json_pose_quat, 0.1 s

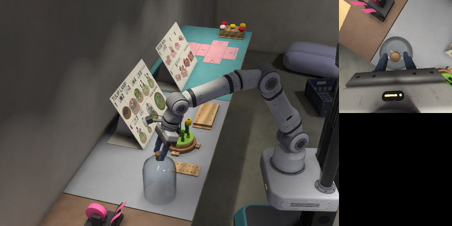R 649 272 215, 31 15 -94, 41 -91 -1, 44. Camera 546 1463 1209, 4 -83 -56, -100 -4 -1
{"arm": {"position": [0.649, 0.272, 0.215], "rotation": [0.040, -0.963, -0.208, -0.168], "gripper": 0.044}}

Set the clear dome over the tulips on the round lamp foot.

{"arm": {"position": [0.649, 0.272, 0.214], "gripper": 0.004}}
